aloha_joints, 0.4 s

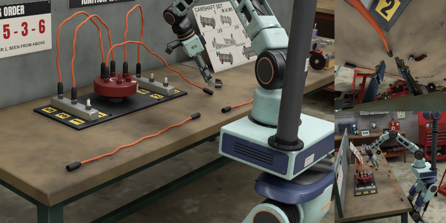R joints 23 46 4 80 -34 68 -56, 492 -317 69, -31 -39 -87, 79 -61 -1, 36. Torso joints 352. Base. Camera -655 1306 659, 60 -72 -35, -76 -65 5
[0.401, 0.808, 0.063, 1.397, -0.588, 1.186, -0.971, 0.26, 0.352, 0.000, 0.000, 0.000]

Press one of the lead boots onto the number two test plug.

[0.419, 0.845, 0.069, 1.412, -0.585, 1.104, -0.970, 0.19, 0.352, 0.000, 0.000, 0.000]
